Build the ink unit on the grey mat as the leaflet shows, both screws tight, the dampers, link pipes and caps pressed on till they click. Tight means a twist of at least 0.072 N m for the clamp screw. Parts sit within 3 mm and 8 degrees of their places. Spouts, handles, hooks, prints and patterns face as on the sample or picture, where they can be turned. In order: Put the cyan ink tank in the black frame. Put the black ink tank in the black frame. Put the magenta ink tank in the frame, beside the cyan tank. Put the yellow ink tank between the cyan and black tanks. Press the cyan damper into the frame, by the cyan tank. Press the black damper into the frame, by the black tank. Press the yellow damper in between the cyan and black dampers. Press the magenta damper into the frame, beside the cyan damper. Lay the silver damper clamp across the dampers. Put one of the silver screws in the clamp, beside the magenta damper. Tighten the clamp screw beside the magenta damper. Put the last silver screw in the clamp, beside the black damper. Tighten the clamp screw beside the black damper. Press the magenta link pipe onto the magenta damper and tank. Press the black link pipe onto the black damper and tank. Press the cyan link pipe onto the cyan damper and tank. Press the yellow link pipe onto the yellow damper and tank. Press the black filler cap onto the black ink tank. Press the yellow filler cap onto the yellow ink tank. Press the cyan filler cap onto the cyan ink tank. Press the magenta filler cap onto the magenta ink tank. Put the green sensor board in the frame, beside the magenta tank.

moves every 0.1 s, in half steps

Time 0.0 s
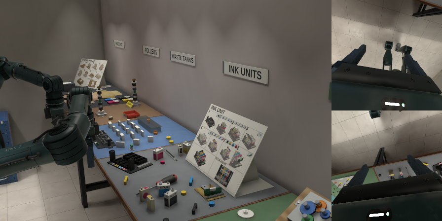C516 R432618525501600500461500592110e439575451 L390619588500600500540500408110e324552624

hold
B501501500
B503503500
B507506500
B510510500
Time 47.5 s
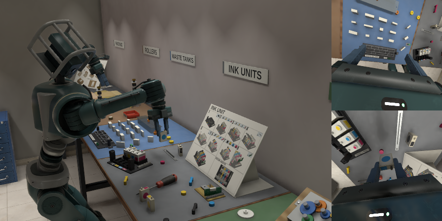C516 R491643654511598483584500555037e486576591 L409599749536593498538484409110e336600760

B463484499
B477491499
hold
hold
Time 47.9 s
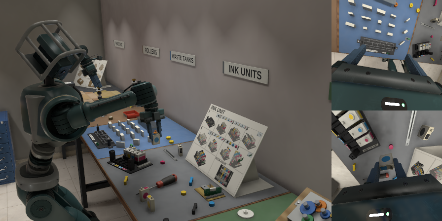C516 R484643647511598483584500554037e477576582 L402599743537593499538484409110e328600752

hold
hold
hold
hold
hold
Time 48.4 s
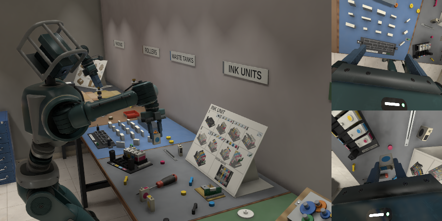C516 R485644647511598483584500554037e478576583 L403600743536593498538484409110e329600752

R484496498500498500500
R464496494500494500500
R441502491500492500500
R423512488500490500500
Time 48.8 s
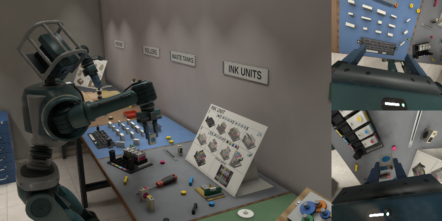C516 R478643646512598483582500557037e478575582 L403600743536593498538484409110e329600752

R408520485500486500500
R403522483500486500500
R406522484498488501500
R415522485498488501500e495496528
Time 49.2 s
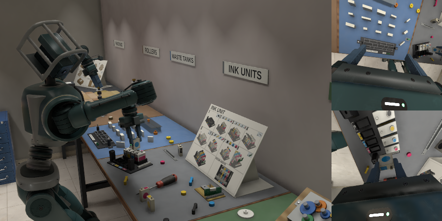C516 R458648643515598484576499565037e477575584 L403600743536593498538484409110e329600752

R432518488500490500500
R453512492500494500500
R474506496
hold
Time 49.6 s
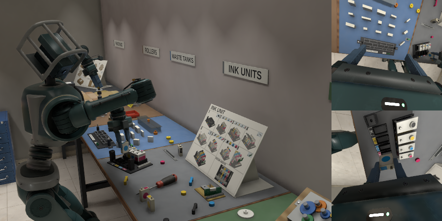C516 R448651641516598485573499569037e477575588 L403600743536593498538484409110e329600752

hold
R502500499500498500500
hold
R500500500
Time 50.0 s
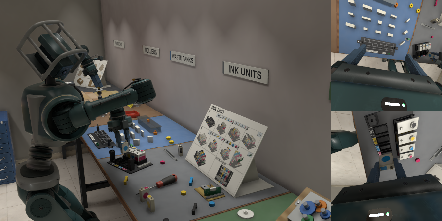C516 R447651641516598485572499569037e477575588 L403600743536593498538484409110e329600752

R500504500
R498520501
R498538501
R498548501
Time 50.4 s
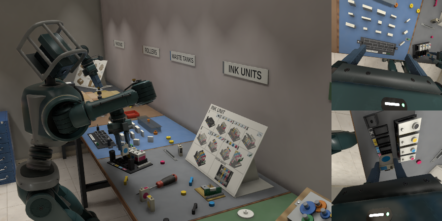C516 R447655641516598485572499569037e477577589 L403600743536593498538484409110e329600752

R499550498
R500542500
R500532500
R500524500
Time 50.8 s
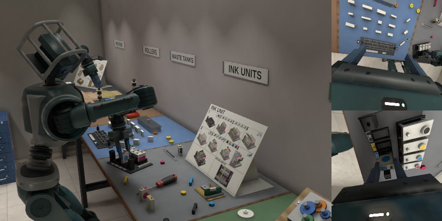C516 R447664641516598485572499569037e478582592 L403600743536593498538484409110e329600752

R500522500
R500522500
R499522498
R499522498
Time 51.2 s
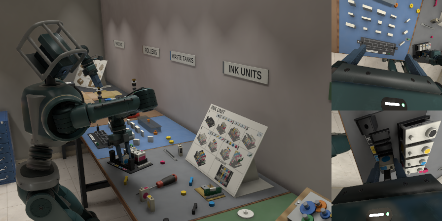C516 R447667641516598485572499569037e478584592 L403599743536593498538484409110e329600752

R500528496
hold
hold
R501514497
R500504500
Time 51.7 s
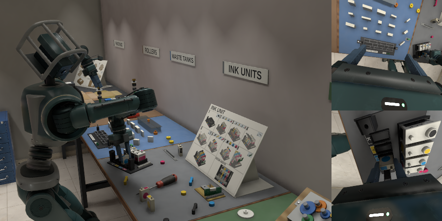C516 R447667641516598485572499569037e478585592 L403600743536593498538484409110e329600752

R500500500
hold
hold
hold
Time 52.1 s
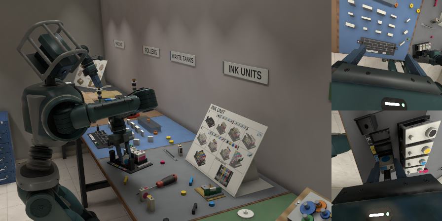C516 R447667641515598485572499569037e478585592 L403599743536593498538484409110e329600752

R500500500500500500510
R500500500500500500508
hold
hold
R500498500
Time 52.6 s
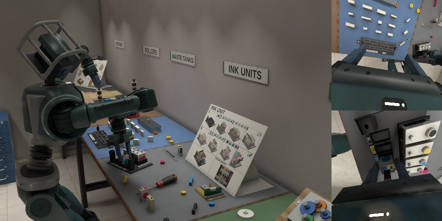C516 R447667641515598485572499569045e478585592 L403599743536593498538484409110e329600752

R500482500
R503464501500498500500
R518452507501492502500
R538450516502482504500
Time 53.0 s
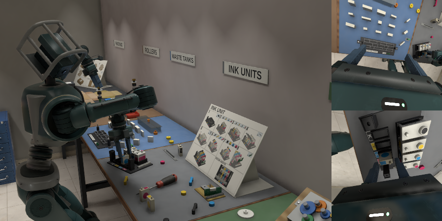C516 R449661642515598486570499571045e478581590 L403600743536593498538484409110e329600752

R563462529504472505500e501480471
R582482538505464507500e502494475
R593496542505460507500
R595500542505458507507
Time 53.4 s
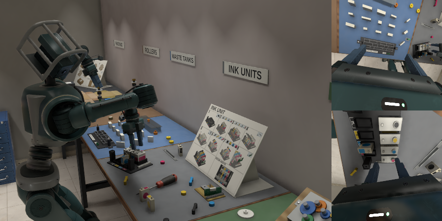C516 R464655649513599492551500586045e478580585 L403600743536593498538484409110e329600752

R593500542505458507500
R593500542505458507500
R593502542503458507500
R593502542503458507500
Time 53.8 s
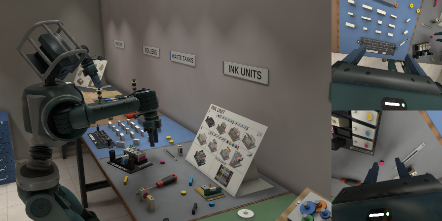C516 R484655658509600498523500597052e479585585 L403599743536593498538484409110e329600752

R592502541501458506500
R592502541501458506500
R588504540501460506500
R579508535501464506500
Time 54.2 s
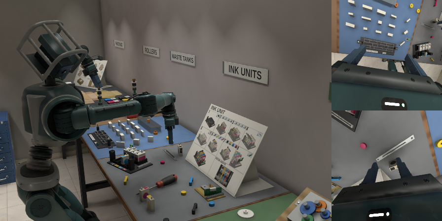C516 R504656666503600500494500600052e478591596 L403600743536593498538484409110e329600752

R560514526500470504500
R538516518499478503500
R517510510500488500500
R506504504
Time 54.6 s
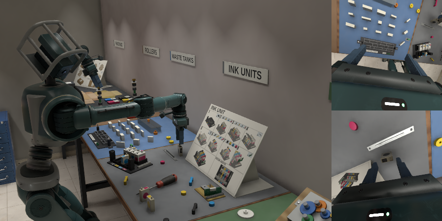C516 R513658670499600500478500597052e474596606 L403600743536593498538484409110e329600752

hold
hold
R498514501
R497526499500498500500
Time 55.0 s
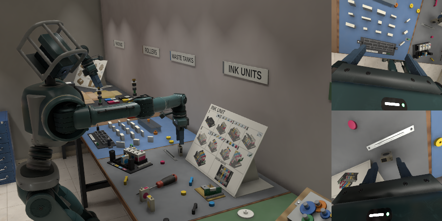C516 R513659670500600500478500597052e474596606 L403600743536593498538484409110e329600752

R497538499
R498540501500500500500
R498536501
R500526500
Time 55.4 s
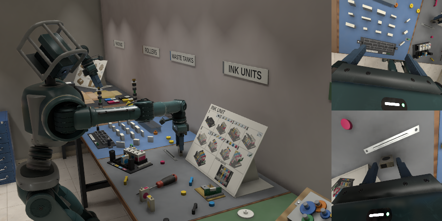C516 R512667670500600500477500597052e474600607 L403600743536593498538484409110e329600752

hold
hold
R500500500
R500500500500500500473
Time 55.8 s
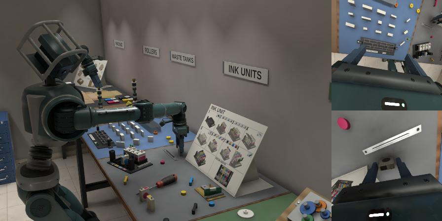C516 R513669670500600500477500597052e474601607 L403600743536593498538484409110e329600752

hold
hold
hold
hold
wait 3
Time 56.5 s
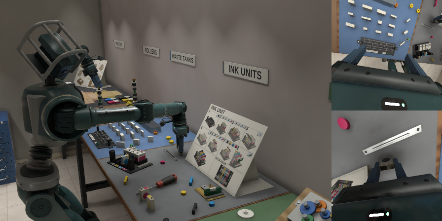C516 R513669670500600500477500597037e474601607 L403600743536593498538484409110e329600752

R500480500500504500500
R496456500500510500500
R483430496500520500500
R464420492500530500500
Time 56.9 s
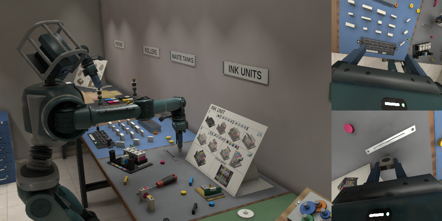C516 R511661670500600500484500599037e475596604 L403600743536593498538484409110e329600752

R436426484500534500500e516440447
R412446479501536502500e514446442
R397470475499538503500
R392488473499538503500
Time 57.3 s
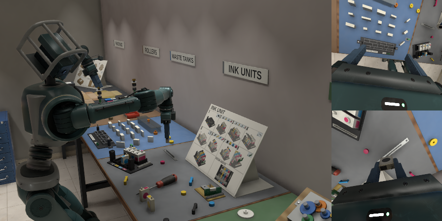C516 R494648666501600501511499599037e478585593 L403600743536593498538483409110e329600752

R390496474498538501500
R388500475498538501500
R388502475499538503500
R390502474501538502500e496476491
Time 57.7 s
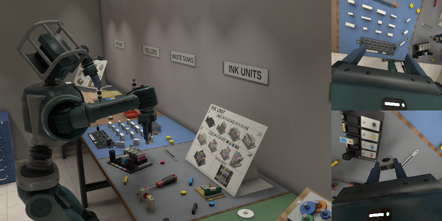C516 R471648661501600500537500593037e478581587 L403600743536593498538483409110e329600752

R388500475501538502500
R388502475498536501500
R394504477498536501500
R403506477500534500500
